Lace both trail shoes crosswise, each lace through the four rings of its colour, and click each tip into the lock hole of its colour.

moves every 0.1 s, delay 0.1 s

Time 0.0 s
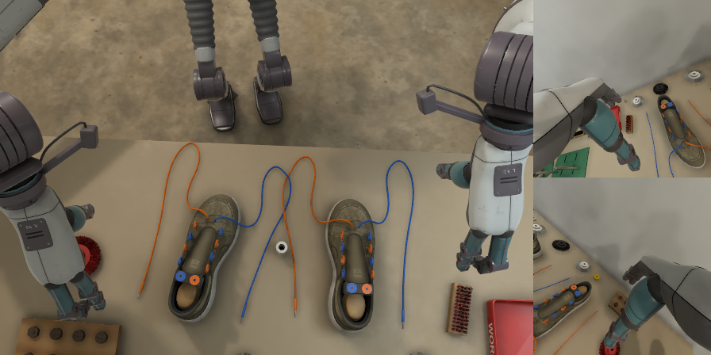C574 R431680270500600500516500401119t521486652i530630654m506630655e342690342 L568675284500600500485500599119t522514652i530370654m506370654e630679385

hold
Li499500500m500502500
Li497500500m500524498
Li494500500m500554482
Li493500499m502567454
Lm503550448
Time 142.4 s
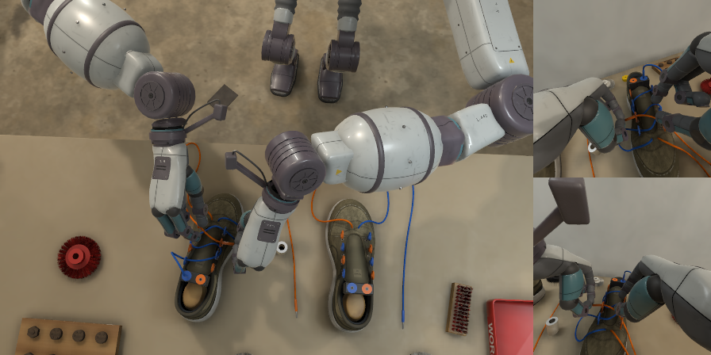C574 R465722288529583452466462414003t521541653i524575655m509555593e375689419 L483734281467594503508500600000t524451634i528435636m509444579e612711341

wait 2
L501500500
L503500499
L506500498e506497501
L508501497
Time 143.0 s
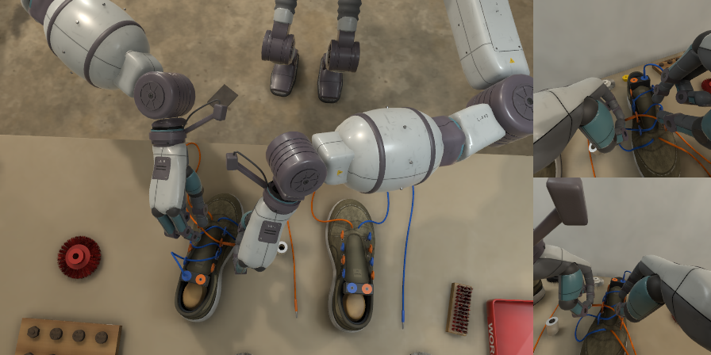C574 R465722288529583452466462414003t521541653i524575655m509555593e375689419 L483735281467594503508499600000t524451634i528435636m509444579e612711341

L509500496
L510499495499500499500
L510495494498501495500
L509490493498502491500
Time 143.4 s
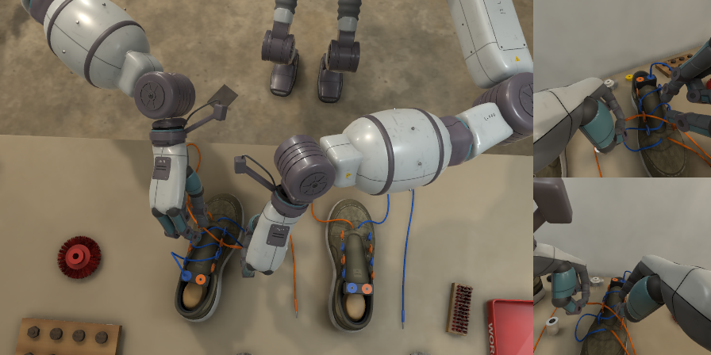C574 R465722288529583452466462414003t521541653i524575655m509555593e375689419 L487735279467594503508500600000t524451634i528435636m509444579e615710341

L508485492497504487500
L508482491496505484500
L509481490495504482500e486468496
R498498501501500500500 L510479490495504483500e486467497
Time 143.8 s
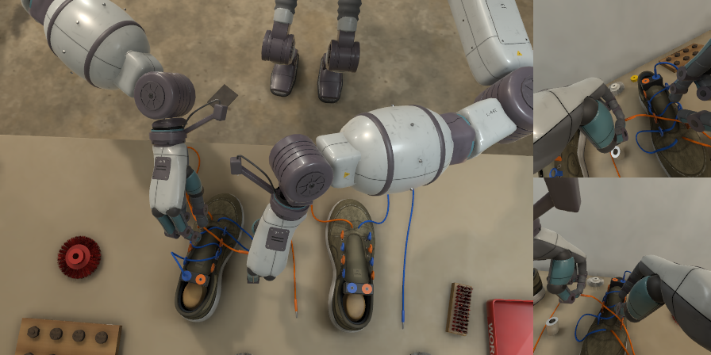C574 R465722288529583452466462414003t521541653i524575655m509555593e375689419 L492729275485599499514503599000t524451634i528435636m509444579e612702340

R491493502504499501500 L512472489495504485500e488469498
R483487503506498501500 L514463488494503487500e492468500
R473481505509498501500 L515452487494502489500e495466502
R466476507512498502500 L516444486494501491500e495465503
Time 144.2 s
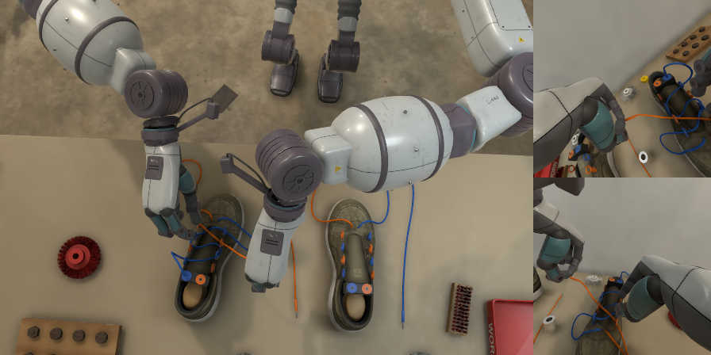C574 R461720289529585457467466412003t521541653i524575655m509555593e374686421 L498717270508599491520507598000t524451634i528435636m509444579e607688339

R463474508513497502500 L518442486495501491500e495466504
R464474507514497502500 L519442486495502491500e496466505
R463475506514497503500e500492503 L518443485494502492500e496467506
R464474506513497503500e501484504 L516443486494501492500e493467507
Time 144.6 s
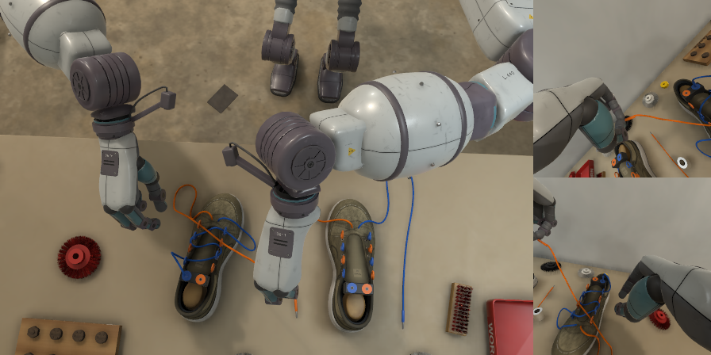C574 R446709293528593475471483406003t521541653i524575655m509555593e373678427 L506692264521596483524512596000t524451634i528435636m509444579e605673341

R463476508511497502500e501482506 L507448492495501492500e489469507
R462476511509498502500e499488508 L494455501495501493500e482472506
R459478514506499501500e496496513 L474463512495501494500e473475505
R458479517e493499519 L457472522496502495500e463478504
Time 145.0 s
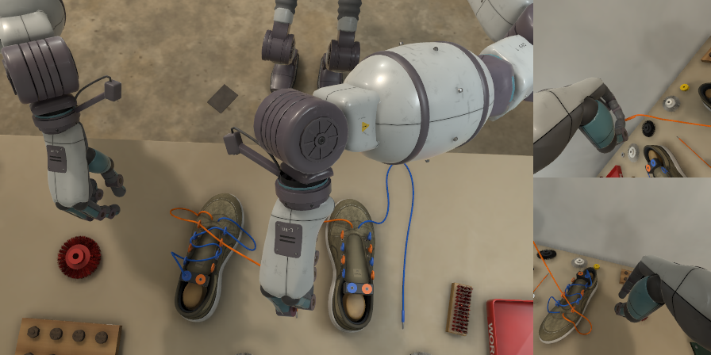C574 R430699297525596491476498403003t521541653i524575655m509555593e372673430 L510670260531592476527516595000t524451634i528435636m509444579e600660344

R457479518 L448477527497502495500e456480505
R458479518e492506519 L446478529497501496500e454480508
R461482517e493510514 L448484530497501497500e455484508
R464486514 L450492529497501499500e462489508
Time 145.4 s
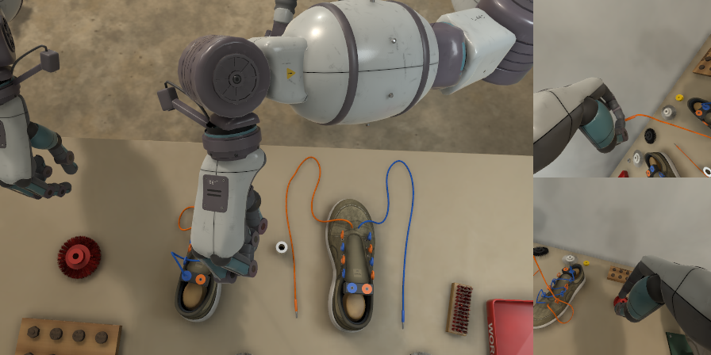C574 R412689305526596493476500403003t521541653i524575655m509555593e369674439 L490658270536588470530519593000t524451634i528435636m509444579e582650346

R471491510 L453506529497502501500e468497504
R476494507 L455516529498502503500e475504502
R479496505 L456522529498502504500
R479497504 L456523530498502504500
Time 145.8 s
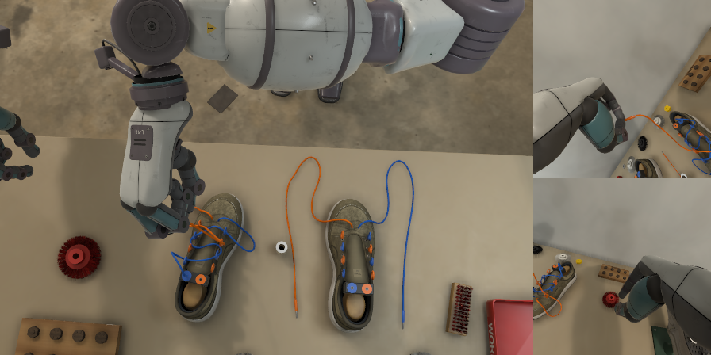C574 R398685310526596493476500403003t521541653i524575655m509555593e367676444 L469659284535587466532523592000t524451634i528435636m509444579e568649349

R479497505 L456525530498502505500
R479498505501500500500 L457526527498502505500e478502505
R483500502503500500500 L462530516498503507500e484500504
R488502499504500499500 L467534504498503509500e489510499
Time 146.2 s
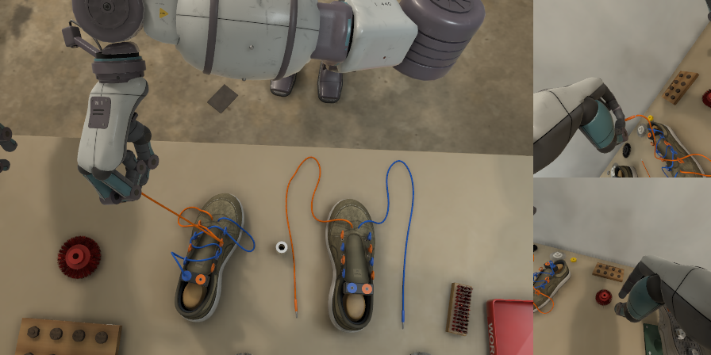C574 R390683312525597494476500403003t521541653i524575655m509555593e366677446 L452669295528588463533528590000t524451634i528435636m509444579e557652349

R492506495506500499500 L473542489498502511500
R494509492508500499500 L477547479498502512500
R495510491508500498500 L478550475498503513500e500540487
R496510491508500498500 L479549476497503513500e501538489
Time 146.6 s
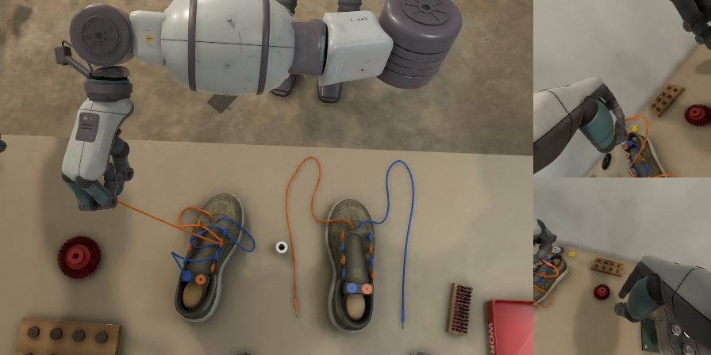C574 R385685311527596502476509403003t521541653i524575655m509555593e368676441 L436687294513590459531536588000t524451634i528435636m509444579e553661347

R502510491508500499500e508494480 L485545480497503512500e506535490
R511513489508500499500 L494540483497503511500e512539489
R526512484507500499500 L509530485497502509500e522533489
R538520481507500499500 L521528489498501507500
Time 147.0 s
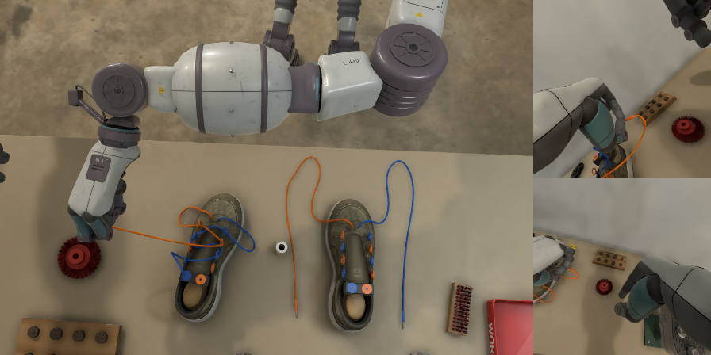C574 R385689308530595512477520405003t521541653i524575655m509555593e371673432 L428705286498590456529543586000t524451634i528435636m509444579e554677343

R544521478506501498500 L526523491498501506500
R544520479506501497500 L526519493498501505500
R540519482504502496500 L524516496499500503500e529511495
R535517484502504493500 L521511497499500501500e524503497
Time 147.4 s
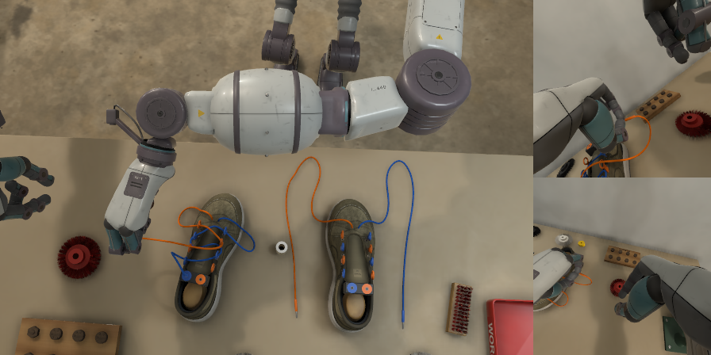C574 R404699299533591523477532408003t521541653i524575655m509555593e377673420 L437717281487587452525549583000t524451634i528435636m509444579e568687339

R529516486499506490500 L518506499499500499500e518501498
R526516488497507488500 L516503499500500497500
R525516488497508488500 L515502500500500497500
R525515488497508488500e497511502 L516501500500500497500
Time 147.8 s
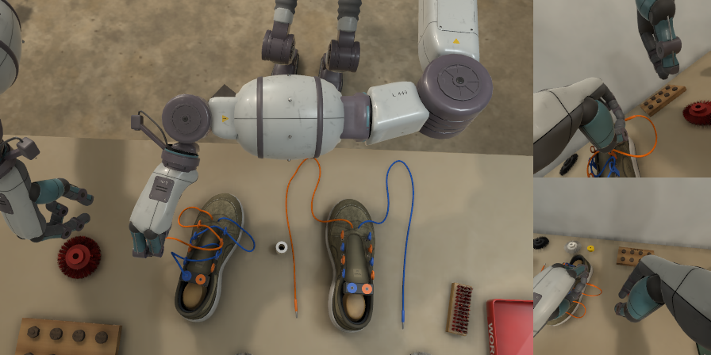C574 R418706292547586520474535410003t521541653i524575655m509555593e378677416 L446720280487586451525550583000t524451634i528435636m509444579e576688338

R525515488497508488500e497512503 L516502499500500497500
R525515489497508487500e497512502 L516502499500500497500
R525516489497508487500 L515502499500500497500
R525515490497507489500 L514501500500499497500
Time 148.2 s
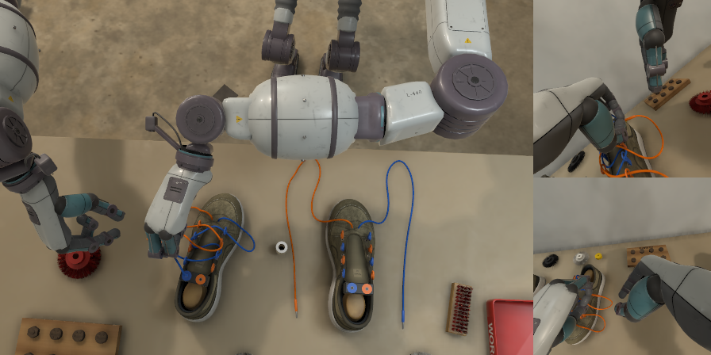C574 R430712287563577511470537412003t521541653i524575655m509555593e378682416 L453721279491587451527550582000t524451634i528435636m509444579e582688337

R523513492498506492500 L511501500
R521509494499504494500 L506501500500500499500
R519507496 L503500500
R515506498
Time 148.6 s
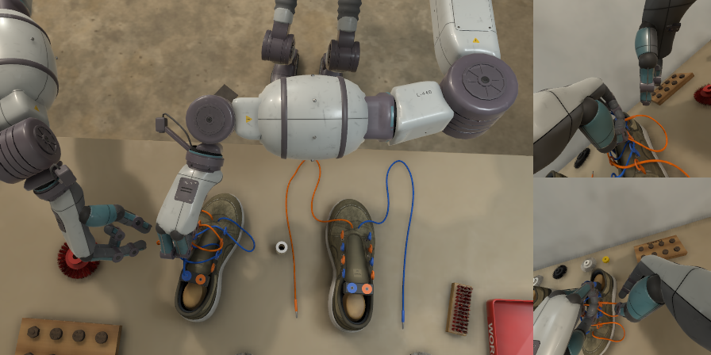C574 R439717283572569503468538413003t521541653i524575655m509555593e377687415 L457721279494587451528549583000t524451634i528435636m509444579e586688337

R509503499
hold
hold
hold
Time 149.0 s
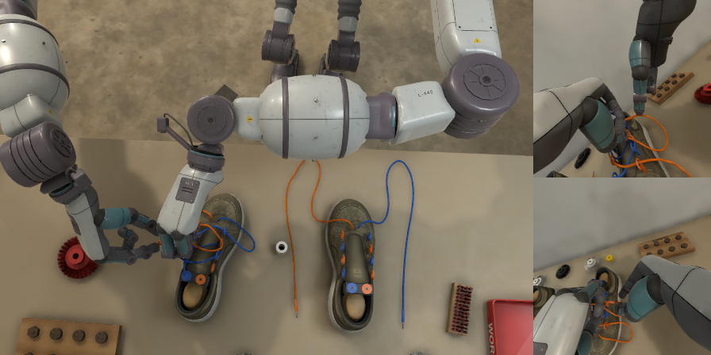C574 R445719282574568503468539414003t521541653i524575655m509555593e378687414 L458721279494587451529549582000t524451634i528435636m509444579e586688337

hold
R503501500e500506498
R505502499e500505499
R504502499
hold
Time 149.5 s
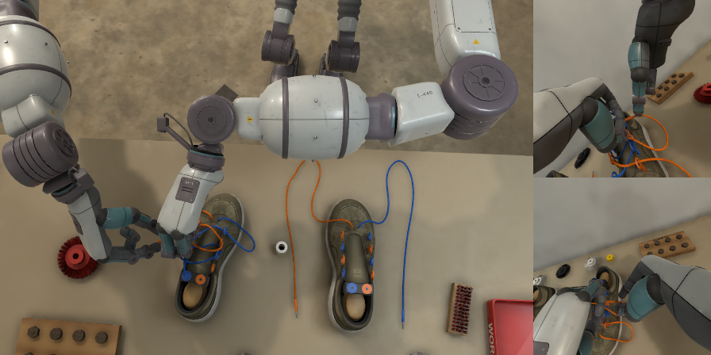C574 R446719282574568503468539414003t521541653i524575655m509555593e378689413 L458721279494587451529549582000t524451634i528435636m509444579e586689337

L500500501
hold
hold
hold
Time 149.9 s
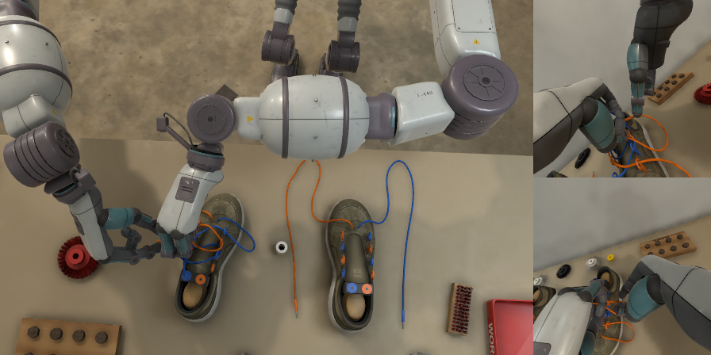C574 R446719282574568503468538413003t521541653i524575655m509555593e378688413 L458721279494587451529549582000t524451634i528435636m509444579e586688337

R500501500
R500501500 L500500500
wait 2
R502500499
R504501499
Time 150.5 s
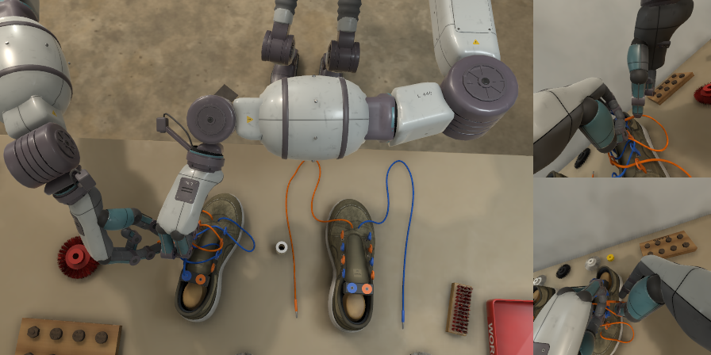C574 R446719282574568503468538414003t521541653i524575655m509555593e378689413 L458721279494587451529549582000t524451634i528435636m509444579e586688337

R506501499499500501500
R508502498
R508502498500500501500
R507503499
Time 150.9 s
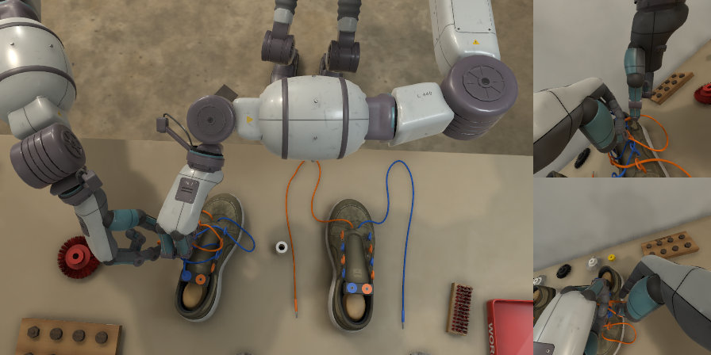C574 R448720281573568502467538413003t521541653i524575655m509555593e379689412 L458721279494587451529549582000t524451634i528435636m509444579e586688337

R505502499
R503502500
hold
hold
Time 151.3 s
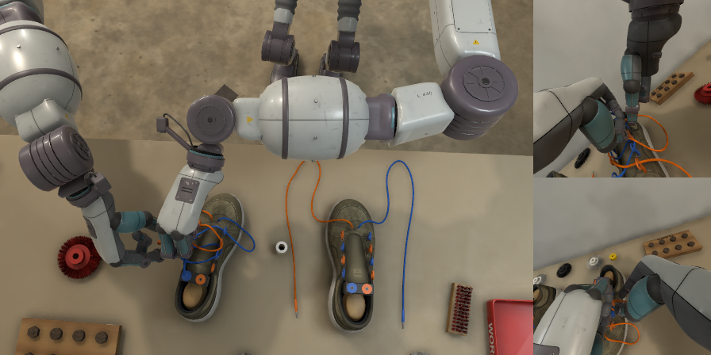C574 R451721281573569502467538413003t521541653i524575655m509555593e379689411 L458721279494587451529549582000t524451634i528435636m509444579e586688337

hold
hold
hold
R500499500
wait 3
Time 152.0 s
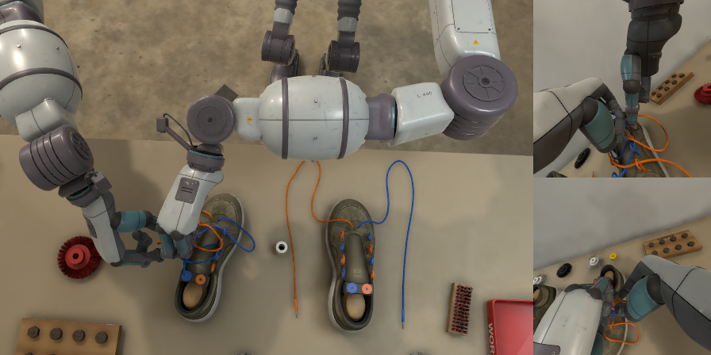C574 R451721281573569502467538413003t521541653i524575655m509555593e379689411 L458721279494587451529549582000t524451634i528435636m509444579e586688337

Rt500503500i500497500
Rt500504500i501495500
Rt500504500
Rt500504500i501495500
Rt500504500i500495500
Rt500504500i500495500
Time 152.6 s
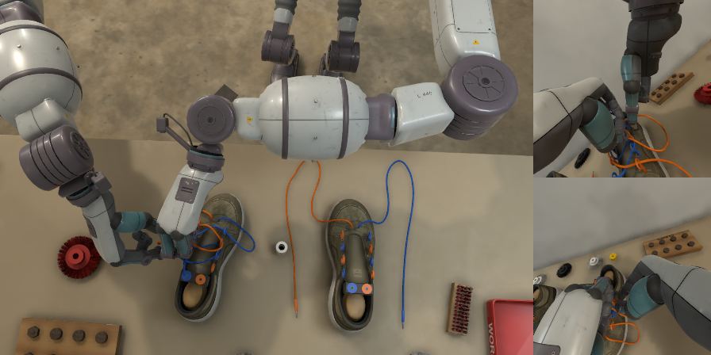C574 R451721281573569502467538413000t522545653i525570655m509555593e379689411 L458721279494587451529549582000t524451634i528435636m509444579e586688337

Rt500503499i500495498
Rt501509497i502491496m500500496
Rt502516495i503483494
Rm500500496 L500500499
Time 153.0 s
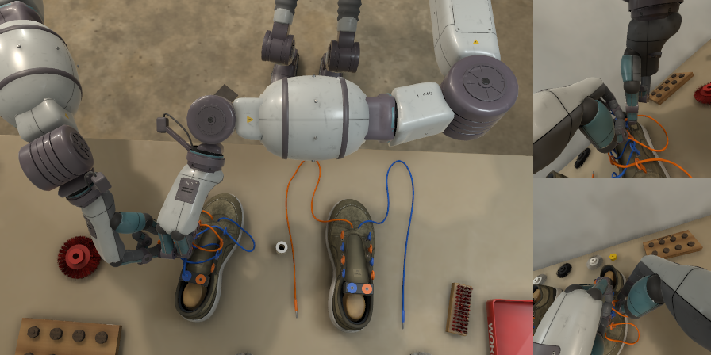C574 R451721281573569502467538413000t521546653i525568655m509555592e379689411 L458721279494587451529549582000t524451634i528435636m509444579e586688337

Rm500500496
Rm500500496
Rm500500496 L500500500
R501500501m500500496
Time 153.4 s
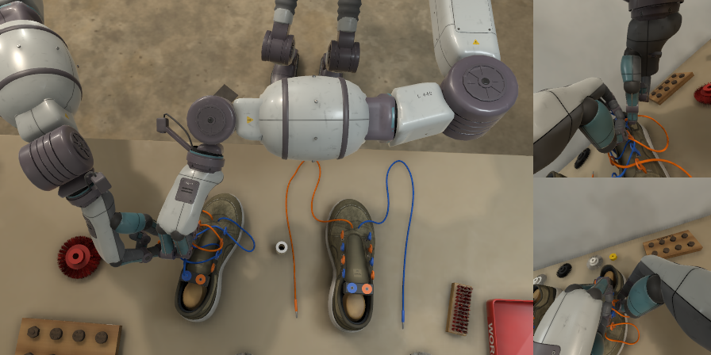C574 R451721281573569502467538413000t521547653i525567656m509555586e379689411 L458721279494587451529549582000t524451634i528435636m509444579e586688337

hold
Rm500500496 Lt501492496i501508495
Lt501498497i500500497m500501505
Lt500505499i499492499m500502509
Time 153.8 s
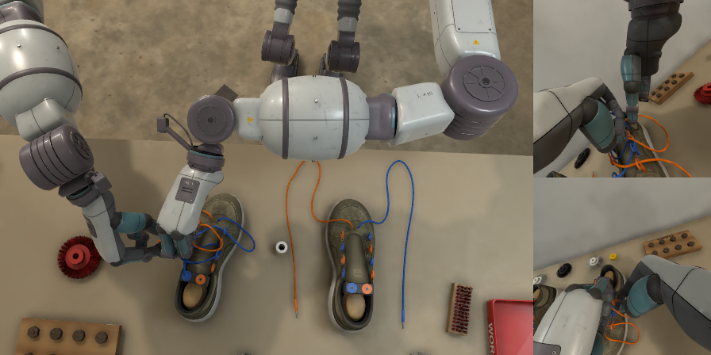C574 R451721281573569502467538413000t521548653i525567656m509555582e379689411 L458721279494587451529549582000t524451634i528435636m509444579e586689337

Rm500501498 Lt501508501i499490500m500501511
R500500500 Lt500508501i498490501
Li499495501m500500505
Lt500501500
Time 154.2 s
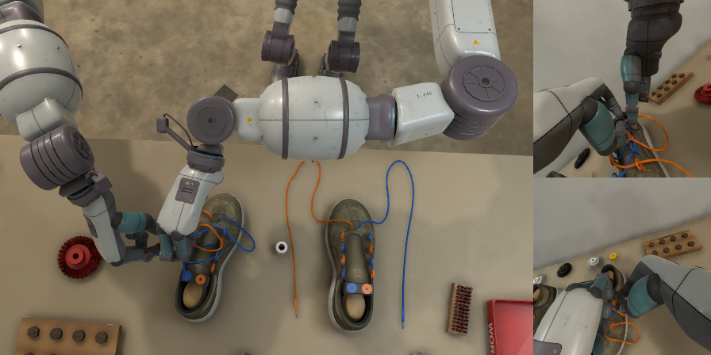C574 R451721281573569502467538413000t521547653i525567655m509556579e379689411 L458721279494587451529549582001t524458634i527426635m509446590e586689337

hold
L501499500
L502498501i500501500
R500501500 L505496501
R499504500 L509496502
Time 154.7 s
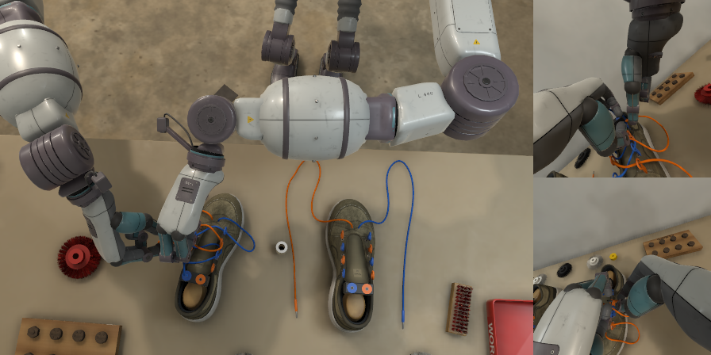C574 R451721281573569502467538413000t521547653i525567655m509556579e379689411 L458721279494587451529549582003t524459633i526424636m509446593e586688337

R499508501 L513499502
R498513502500500499500 L515503502
R498515501 L514506502501499501500
R498515501 L510507501e509503500
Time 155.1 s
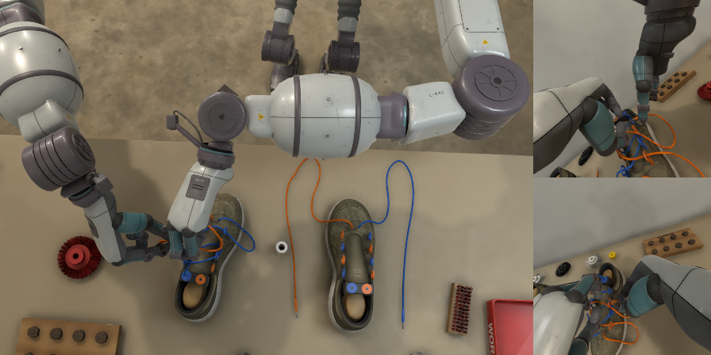C574 R451724281573568502467538413000t521547653i525567655m509556579e379690412 L463720280494587451529549582003t524459633i526425636m509446593e591689337

R500512500e499502502 L505506501e504501500
R500508500 L502504500e501501500
R500503500 L500501499e499500500
Le499500500
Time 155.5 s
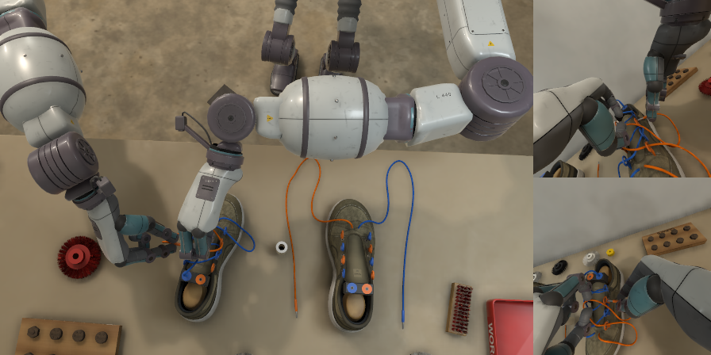C574 R450729281573568502468538413000t521547653i525567655m509556579e378692412 L466723281493587451527549583003t524459633i526425636m509446593e594690337

hold
hold
L500501500
hold
R499497501499500500500 L503497500500500501500
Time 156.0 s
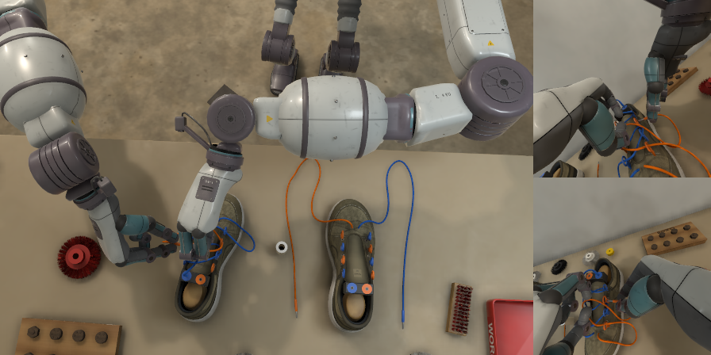C574 R450730281573568502468538413000t521547653i525567655m509556579e378692412 L466723280493587451527549583003t524459633i526425636m509446593e594690337

R496492502497501500500 L509491501502501503500
R493483503495502501500 L518483501505502505500
R490475505492503502500 L527475502507503508500e536495505
R488470506490504503500 L533469501509503510500e545493508
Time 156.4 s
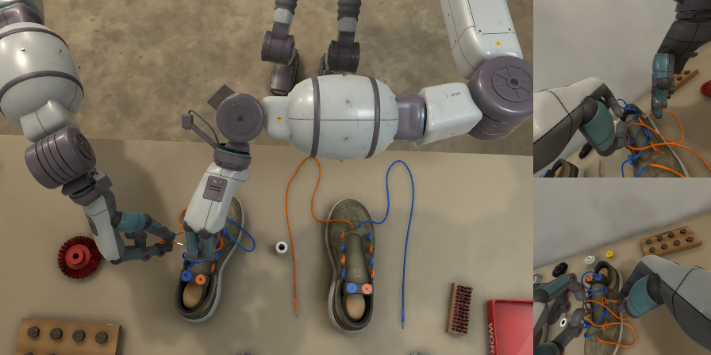C574 R448726282573568498466534412000t521547653i525567655m509556579e377691415 L470719281489588454527547584003t524459634i526425636m509446593e599690338

R486469507490504503500 L535467501509503511500e546494510
R487467507490503502500 L534468501509503511500
R488468507491503501500 L531472501509503509500
R492463507492503498500 L523479500507502507500
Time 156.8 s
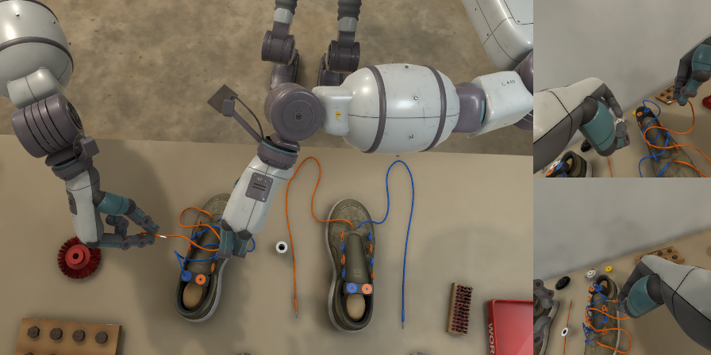C574 R443713284570570484460519410000t521547653i525567655m509556579e373688424 L484706282474591467524540589003t524459634i526425636m509446593e618688342

R497458510494502494500e494492516 L513487500504501504500
R500453512496501491500e495490515 L506495500502501502500
R503449513497500489500
R503453515497500489500
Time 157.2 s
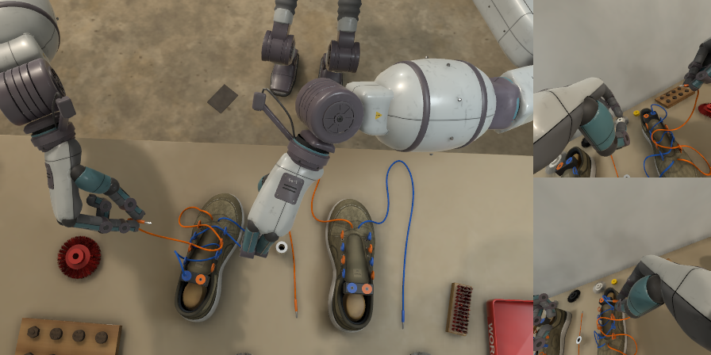C574 R441697287572564475458513410000t521547653i525567655m509556579e370685431 L490700282467591473523535591003t524459634i526425636m509446593e626687344

R502459518497500490500
R498472526498500491500
R494490537498500494500
R488508539
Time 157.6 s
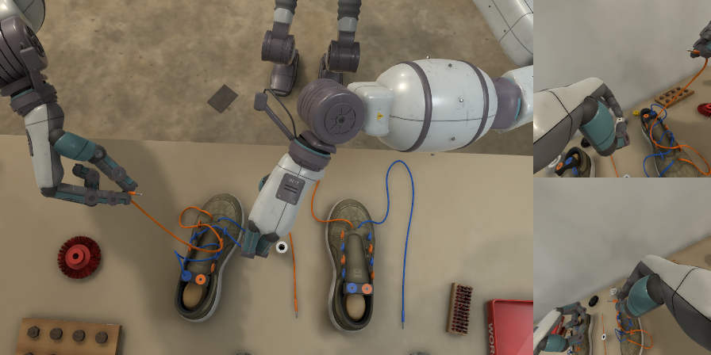C574 R442676296582550472460516410000t521547653i525567655m509556579e368685437 L490700282466591474524535591003t524459634i526425636m509446593e626687344

R484522530501499502500
R481532515503499506500e495506520
R479542500504499510500e498504507
R478546492504499513500e500503499
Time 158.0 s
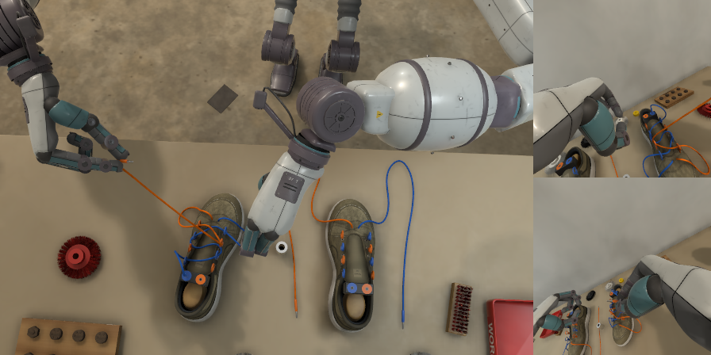C574 R436684309581552472459515410000t521547653i525567655m509556579e364689452 L490699282466590474524535591003t524459634i526425636m509446593e626687344

R478546490504499513500e501504494
R486542486503500512500e502502489
R500539480503500511500
R514533473503500509500 L500500500
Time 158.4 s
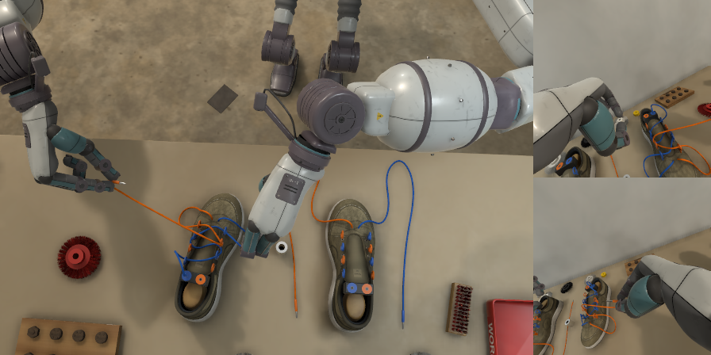C574 R427702306572566476458513410000t521547653i525567655m509556579e364690450 L490700282467591474523535591003t524459634i526425636m509446593e626688344

R524530468502500507500 L499502499500499500500
R526525470503500504500 L494506499498499498500
R522519476504500501500 L487512500496499496500e485499495
R517515483505499498500e510498474 L480517501495498494500e478499493
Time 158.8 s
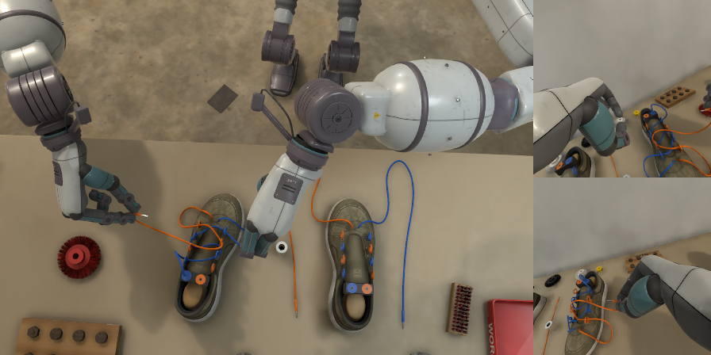C574 R435718293563575480457513410000t521547653i525567655m509556579e368691434 L489701282468591473523536591003t524459634i526425636m509446593e625688344

R513512487507498496500 L475521500493498493500e472499492
R512509489507498495500 L473523500492498492500
R512511489507499495500 L474525499493497491500
R512511489507499495500 L474525499493497492500
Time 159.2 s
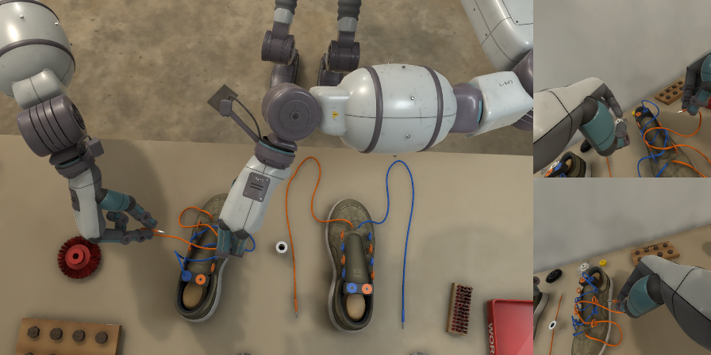C574 R441723287567573489460523411000t521547653i525567655m509556579e372690424 L480709282478590463525542587003t524459634i526425636m509446593e614688340

R512510489507498495500 L473523499492498492500e465502494
R512509490506498495500 L477521500493498493500e470500496
R511508492505499496500 L481517500495498495500
R509506495503500498500 L488513499497499497500
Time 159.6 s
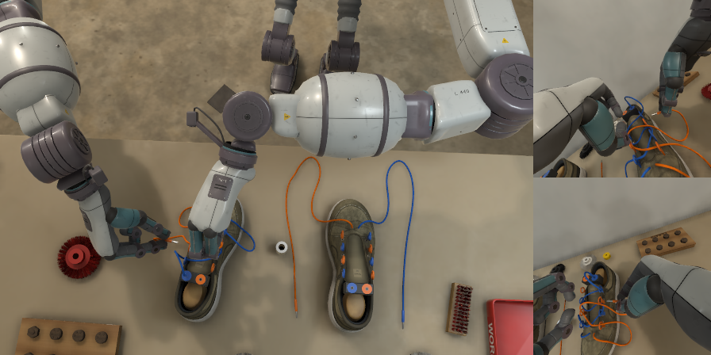C574 R447728283573568499465536413000t521547653i525567655m509556579e377692416 L469719281490588453527548584003t524459634i526425636m509446593e599689338

R508505497 L494508499
R505502499
hold
hold
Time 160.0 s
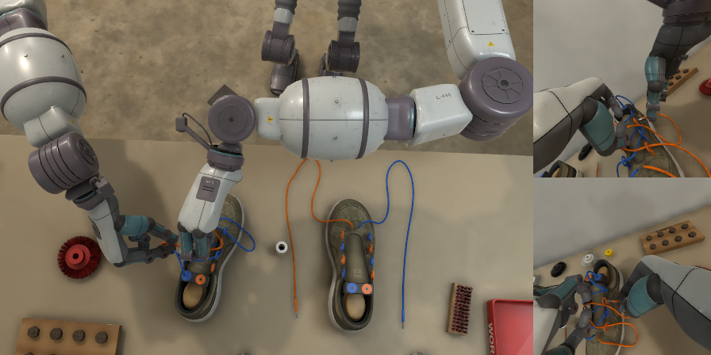C574 R450730281574567501466539414000t521547653i525567655m509556579e378693413 L466723280493587451527549583003t524459634i526425636m509446593e594690337

L500500500500500499500
hold
hold
R497495501498500501500 L506494500501500502500
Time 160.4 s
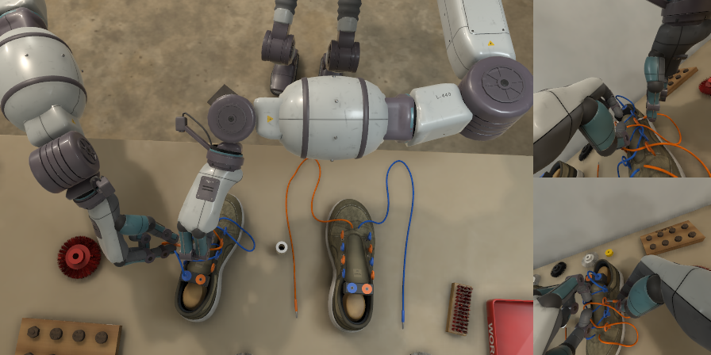C574 R450729281574567500466538414000t521547653i525567655m509556579e378693413 L466723280493587451528549583003t524459634i526425636m509446593e594690337

R494488502496501501500 L514487501503501504500
R491478505494502502500 L524478501506502507500e533494504
R490472506492503504500 L530471502509503510500e540494506
R488469507490503504500 L534468502510503511500e545494509
